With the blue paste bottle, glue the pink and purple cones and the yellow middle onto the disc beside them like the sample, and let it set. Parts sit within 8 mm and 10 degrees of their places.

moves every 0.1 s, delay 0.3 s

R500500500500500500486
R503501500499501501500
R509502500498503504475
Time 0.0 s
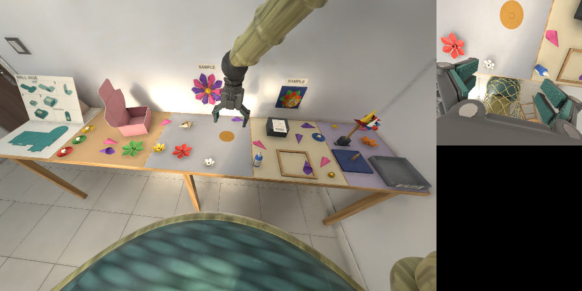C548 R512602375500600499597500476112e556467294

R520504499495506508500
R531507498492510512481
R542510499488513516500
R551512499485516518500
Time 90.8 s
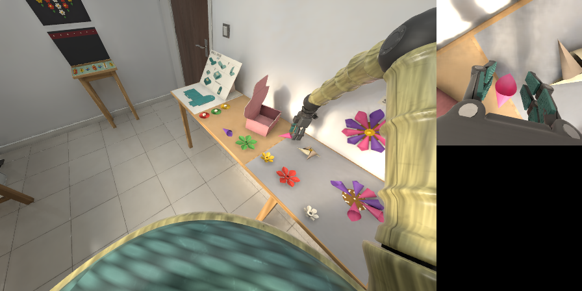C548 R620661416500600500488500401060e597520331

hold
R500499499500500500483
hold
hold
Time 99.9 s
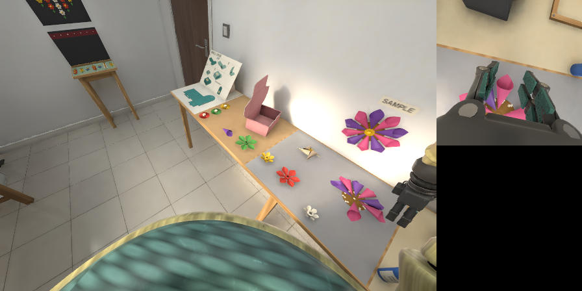C548 R673647292518594471415500447051e604488304

R499519500
R499515500
R499510500
R500506500
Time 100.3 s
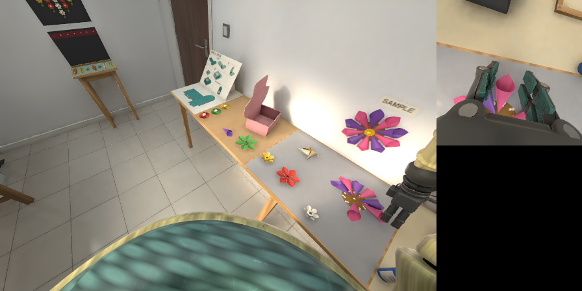C548 R672654292518594471415500448051e607493308

hold
R499500500
R499500500500500500492
hold
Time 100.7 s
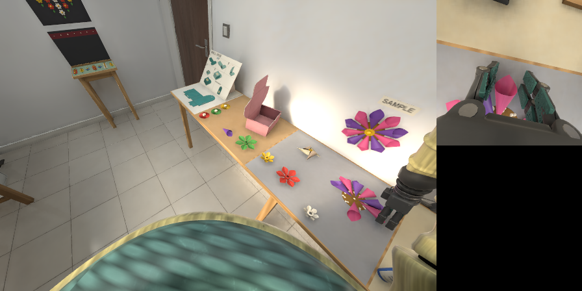C548 R673659293518594471415500447051e609497310

hold
hold
hold
R499499500500500500497
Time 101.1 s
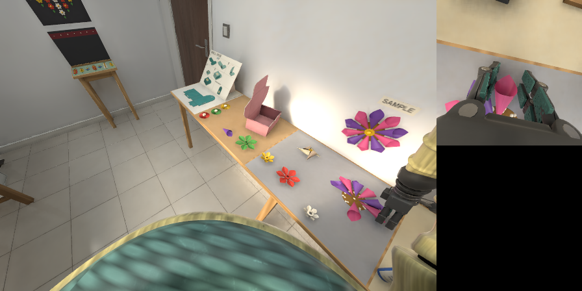C548 R672660293518594471415500447046e609497310

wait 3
R500499500
R499498500
R498498501
R497499501
hold
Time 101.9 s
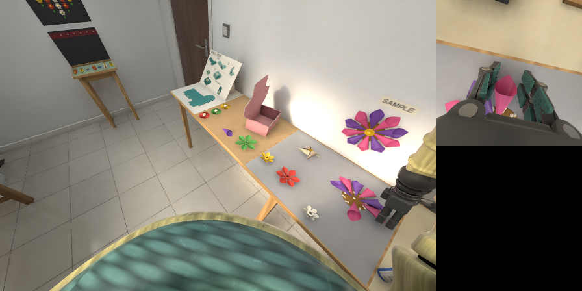C548 R672659293518594471415500447045e609497310

R499501500
hold
R500501500500500500505
hold
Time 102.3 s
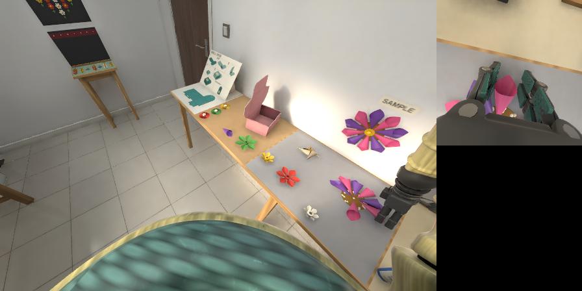C548 R672659293518594471415500447045e608497310

hold
R499499500
hold
hold
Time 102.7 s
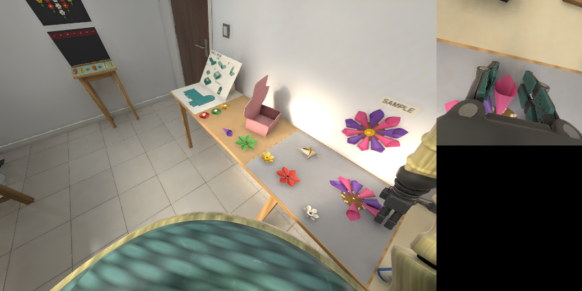C548 R672660293518594471415500447051e608497311

hold
R500494500
R499486501500499500500
R493474504500496501500
R484466509500493503503e480471483
R470466519499486505500e475467481
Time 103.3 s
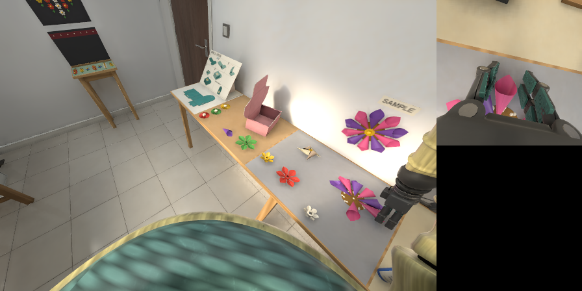C548 R671658293518594471415500447051e608496310

R458472526498479507506
R451479531498475509500
R447485531498473509503
R446489531499472509500
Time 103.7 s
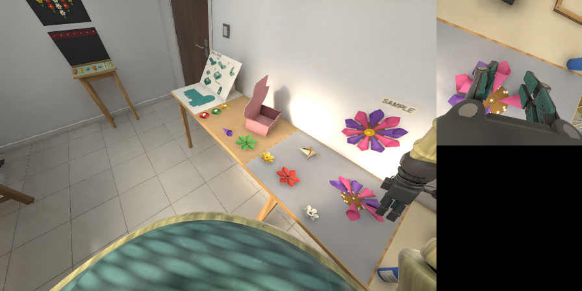C548 R662645299517595473425495434056e600485304

R444492531499472509500e488485485
R443496530499472509500e492488487
R443498529499471509500
R443499530499471509500
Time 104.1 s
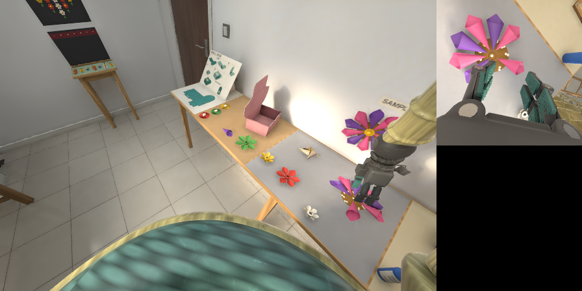C548 R640639312515596477458485410061e588475298

R442500530500471509500
R443501530500470508500
R443501530500470508500e500500500
R443501531500470508500e504503502
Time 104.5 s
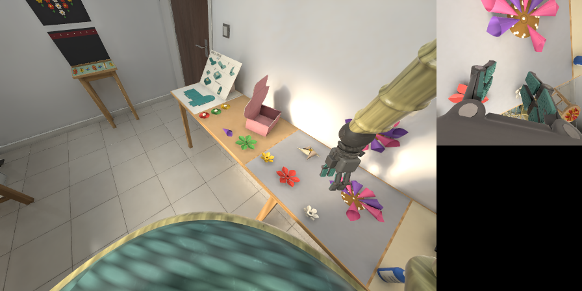C548 R615637325513597481502481402061e582471295

R444501531501470507500e503504505
R444501532501470507500
R444501533501469507500
R445502535501468506500
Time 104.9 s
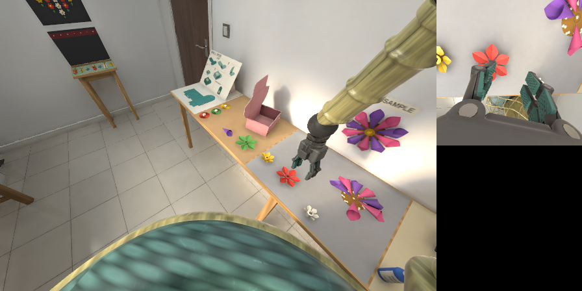C548 R591638338510598485547482413061e579471296

R447502536501468506500
R448502539501469506500e508518519
R450502542501469505500e509521522
R454503545501469505500e507525525
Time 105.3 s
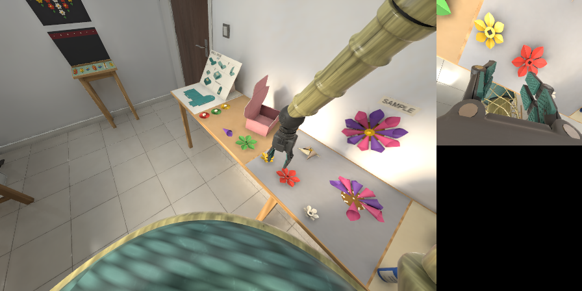C548 R567638352508599490582488444061e577474301

R456503548502470505500e505527526
R460504551502471504500e505531528
R464505553502472503500e505535529
R468507555502473503500
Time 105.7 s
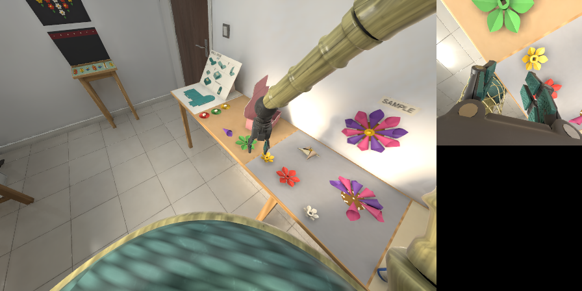C548 R546639370505600493599495488061e579483310

R471509556502474503500
R474510556503475503500
R478512553503478502500
R484514544502482501500
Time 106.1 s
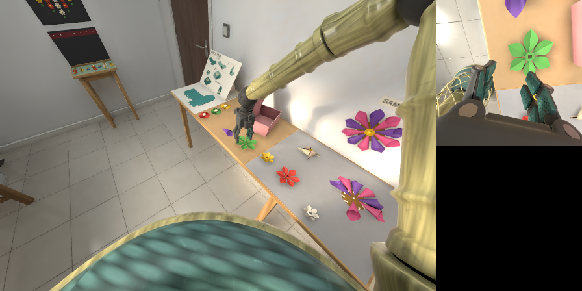C548 R531641393503600496596499529061e580497322

R488516534502487501500
R493514520502492501500e499524513
R497512510
R500507503501499501500
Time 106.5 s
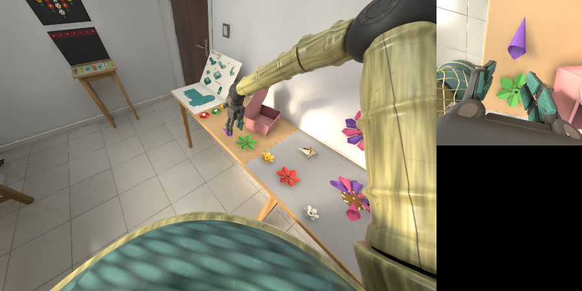C548 R522646413501600499582500557061e577514334

hold
hold
R500506501500501500500
R500512501
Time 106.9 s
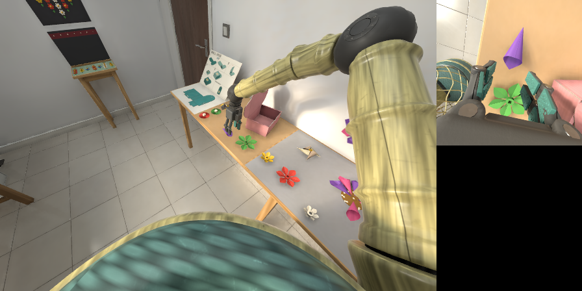C548 R521650417500600500579500561061e577521337

R500518501
R500520501
R500519500
R500516500
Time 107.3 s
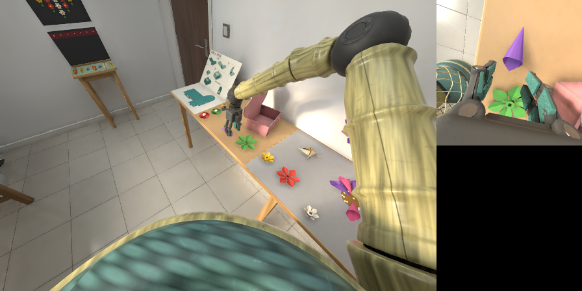C548 R521654417500600500580500560061e577523338

R500511500
R500506500
R500503499
hold
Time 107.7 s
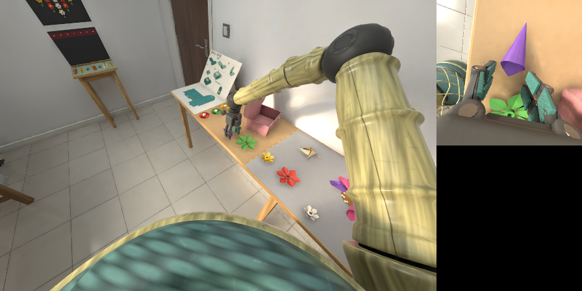C548 R521661418500600500580500560061e575527340

hold
R500499500500501500483
hold
hold
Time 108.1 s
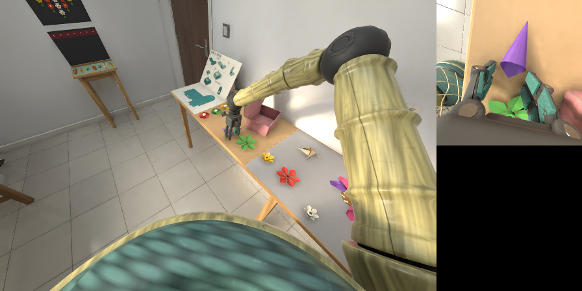C548 R521663417500600500580500560061e575528341

hold
hold
hold
R499494500500500500497
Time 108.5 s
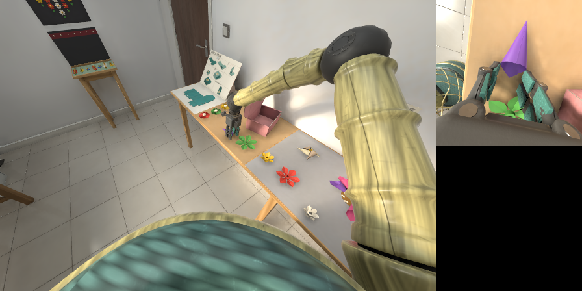C548 R521662417500600500580500560046e575528341

R499486499
R500474493500502500500e505481491
R501466483500505500500e507469485
R503466467500511500500e506458479
R507471452500517500500e504451473
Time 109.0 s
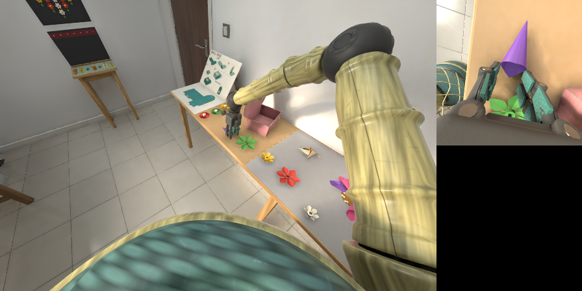C548 R521660417500600500580500560045e575526340

R516479445499521500500e505451469
R526484445499524500500e507455468
R535489449499525500500e511461469
R542492453499525500500
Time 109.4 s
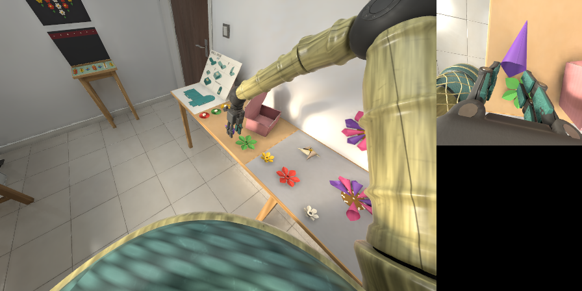C548 R522646404500600501589500546045e577509331

R546495456499525500500
R549495459499524500500
R551495461499524500500
R552495462499525500500e518480472
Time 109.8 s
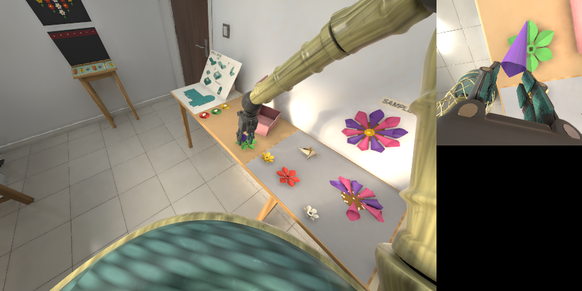C548 R536641382500600501599500512045e581491317

R552496463499525500500
R552496463499524500500
R552496463499524500500
R552497463500524499500
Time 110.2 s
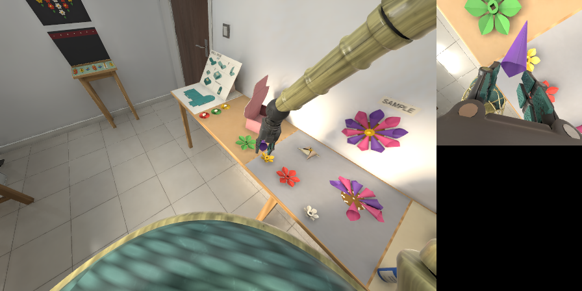C548 R558638365500600501597500475045e587480304

R552499463500523499500e515489475
R551501462499523499500
R551504460499522500500
R549507459499520500500
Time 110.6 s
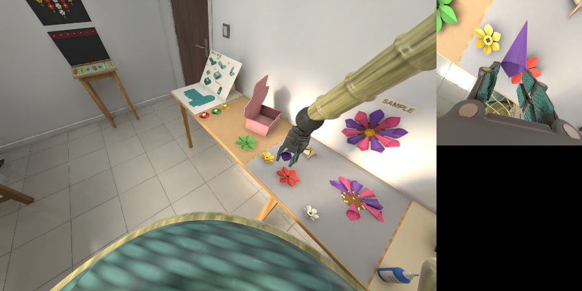C548 R581637349499600501582501442045e594473292

R548509458499519499500
R547512458499518499500
R544515460499517499500
R541517462500515499500e521508493
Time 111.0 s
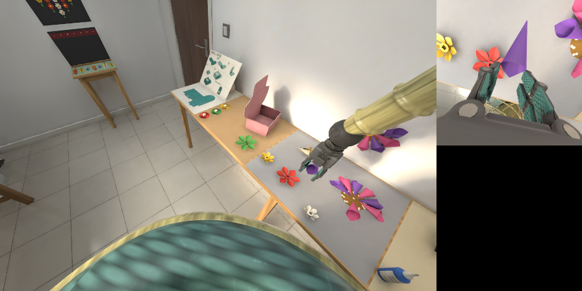C548 R602638332499600501559501419045e603470282

R533519468500512499500e520510498
R525518476499509499500e515511504
R515516486499505499500e508510509
R507512494e503508511
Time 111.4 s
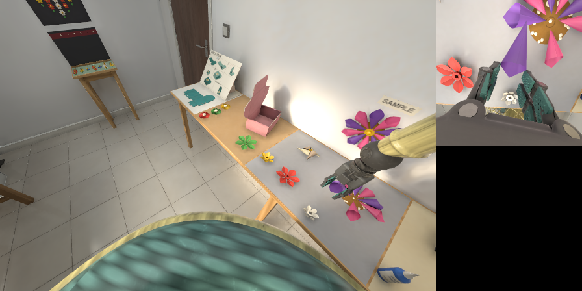C548 R621644314499600501537501407045e613472276

R502506498e500504508
Re498501504
hold
hold
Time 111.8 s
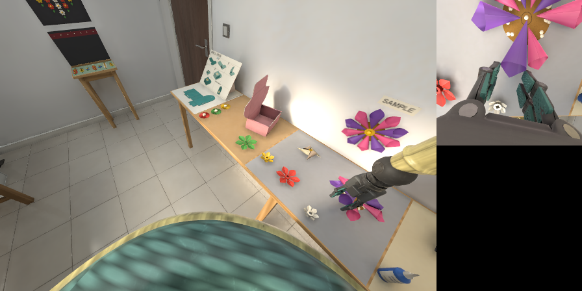C548 R629651307499600500528501404045e618476278

R500504500
R501509499
R501514499
R501515499
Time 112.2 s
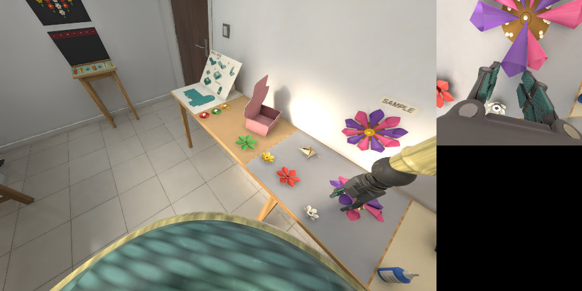C548 R629651307500600500528500404045e618477279

R500515499
R500513500
R500510500
R500507501
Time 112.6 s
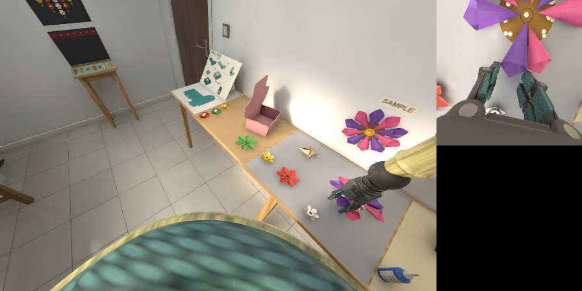C548 R629657307500600500529500404045e620481284

hold
R499502500
hold
R500501500500500500505
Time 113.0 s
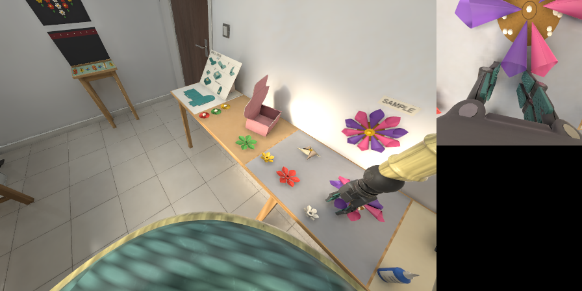C548 R629661307500600500529500404045e621485288

hold
hold
hold
hold
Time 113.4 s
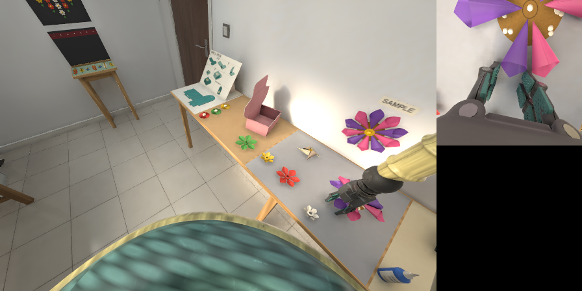C548 R629662307500600500529500404048e621485289

hold
R499493500
R499486500
R499473502500499500500
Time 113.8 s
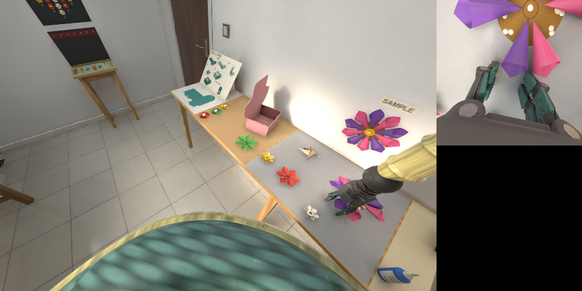C548 R629662307500600500529500404051e621485289

R499463506e493473466
R497455518500497500500e490471463
R494452529500494500500e488474466
R491455537500492500500e488480474
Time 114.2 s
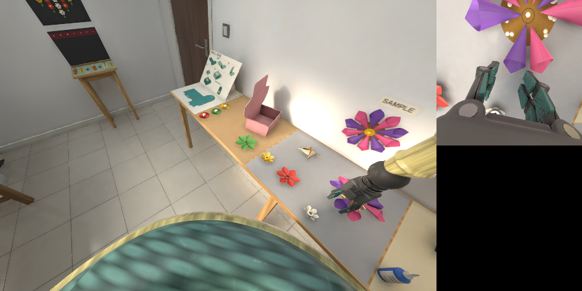C548 R629654307500600500529500404051e619480283

R488460539499491500500e491487482
R489468534500493500500
R491475527500496500500
R494484518500498500500
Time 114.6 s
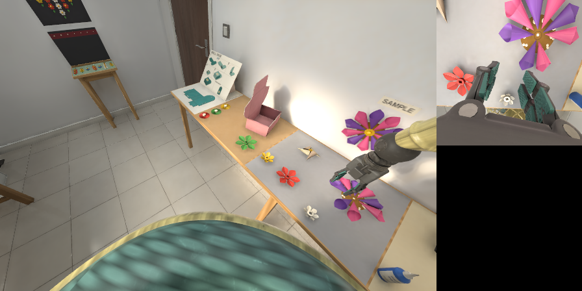C548 R626634320500600500538500407051e615469269

R497490511500498500500
R498496505
hold
hold
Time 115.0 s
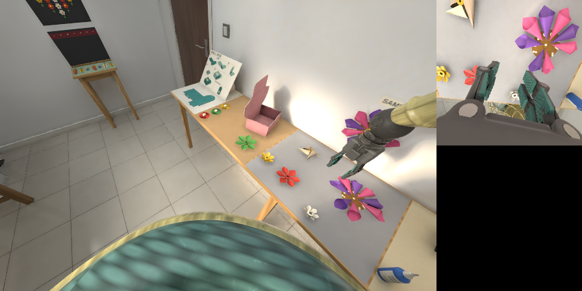C548 R623625331501600500543499410051e611466266

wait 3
B500500497
B500500491
B500500485
B500500479
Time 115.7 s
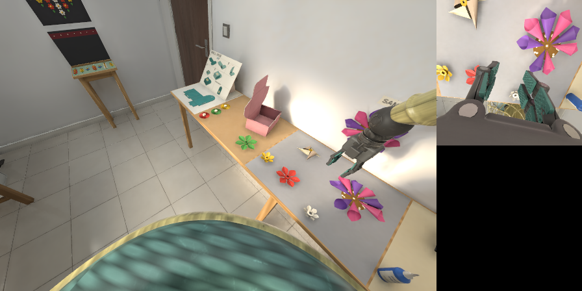C548 R623624331500600500544500410051e611466266

R500499499 B500500474
B500500468
R500500499 B500500462
B500500457
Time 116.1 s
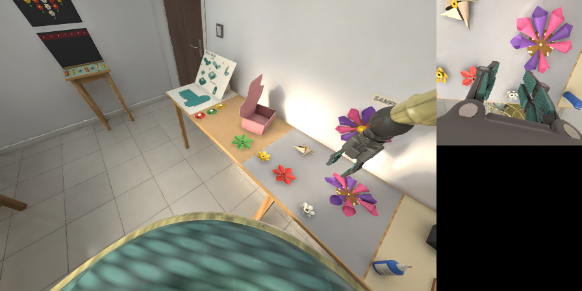C548 R623624331500600500544499410051e611466266

B500500452
R500499500 B500500447
R500499499 B500500442
B500500438
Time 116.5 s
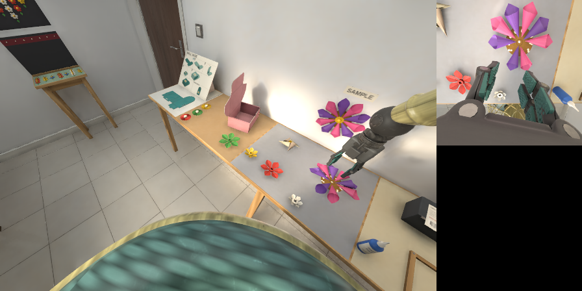C548 R623624331500600500544500410051e611466265

R500500499500501500500 B500500434
B500500430
B500500427
B500500424
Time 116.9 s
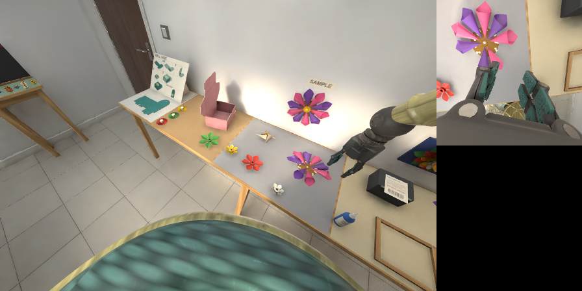C548 R623624331500600500544500410051e611466265

B500500422
B500500419
B500500417
B500500416
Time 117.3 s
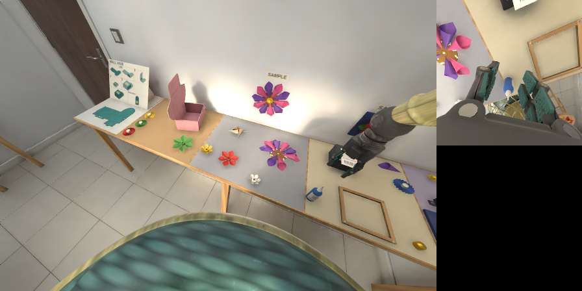C548 R623624331500600500543500410051e611466265

B500500416
B500500415
B500500415
B500500415
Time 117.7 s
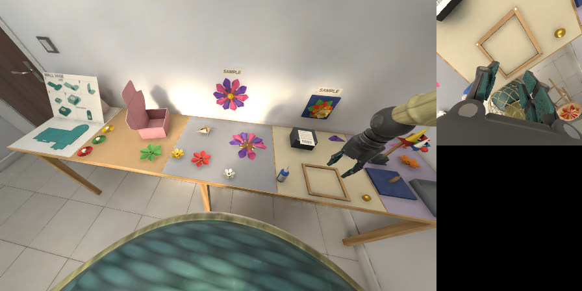C548 R623624331500600500543500410051e611466265

B500500415
B499500417
B499500419
B500500421
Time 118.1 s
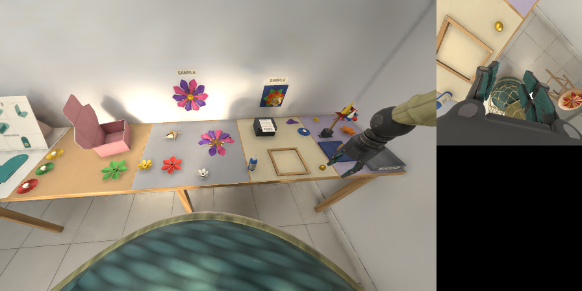C548 R623624331500600500543500410051e611466265

B500500423
B500500426
B500500429
B500500433
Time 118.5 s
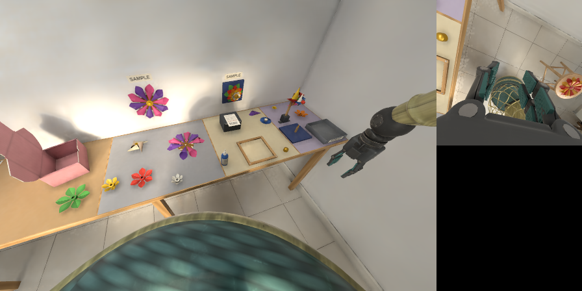C548 R623624331500600500543500410051e611466265

B500500437
B500500441
B500500445
B500500450
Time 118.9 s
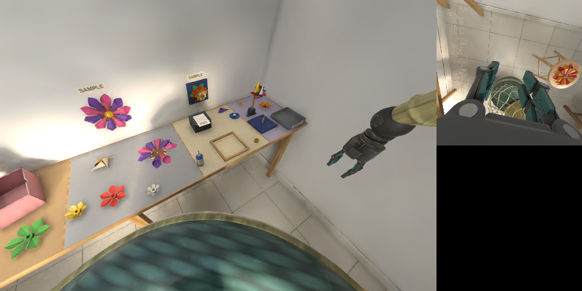C548 R623624331500600500543500410051e611466265

R499499501 B500500456
B500500461
B500500466
R499500500 B500500472
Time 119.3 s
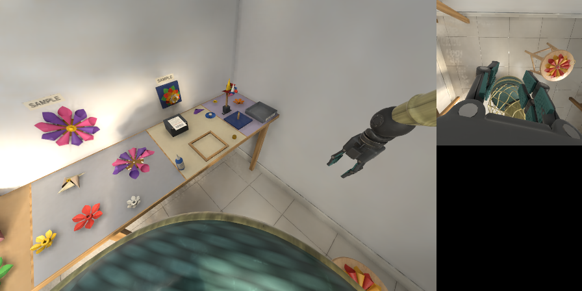C548 R623624331500600500543500410051e611466265

B500500478
R499500501 B500500484
R499500501500499500500 B500500490
R499500501 B500500495
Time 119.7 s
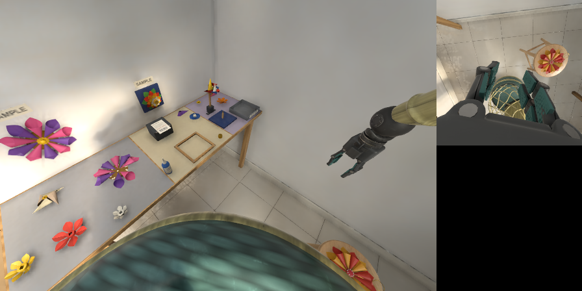C548 R623624331500600500543500410051e611466265

B505500499
B515500500
B526500501
B537500501
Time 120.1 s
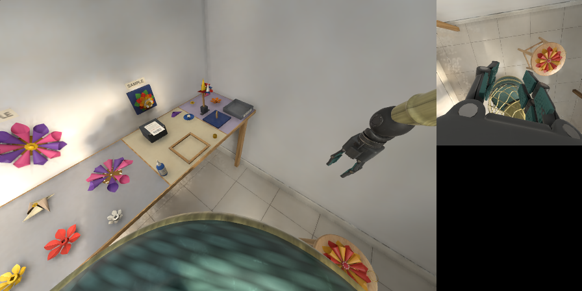C548 R623624331500600500544500410051e611466265

B546500501
B554500500
B560500500
B564500500
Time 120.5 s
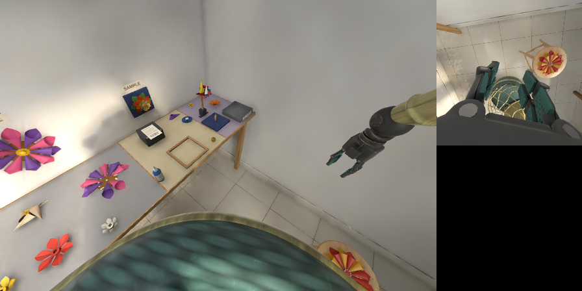C548 R623624331500600500544500410051e611466266

B566500500
B566500500
B564500500
B560500500
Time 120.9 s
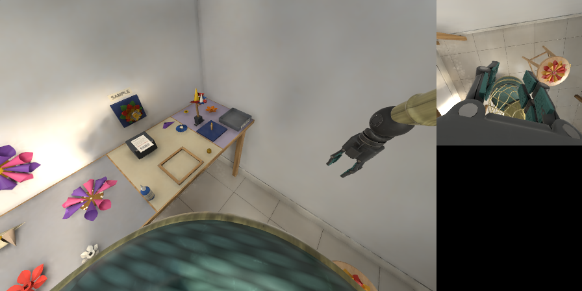C548 R623624331500600500544500410051e611466265

B553500500
B545500500
B535500500
B525500500
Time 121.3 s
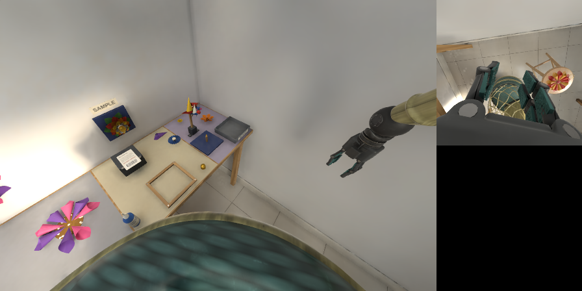C548 R623624331500600500544500410051e611466265

B514500500
B504500503
B500500510
B499500521
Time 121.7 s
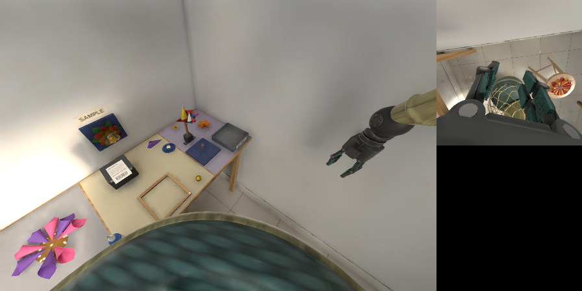C549 R623624331500600499544500410051e611466265

R499500502 B499500533
B500500544
R498499501 B500500552
B499500560
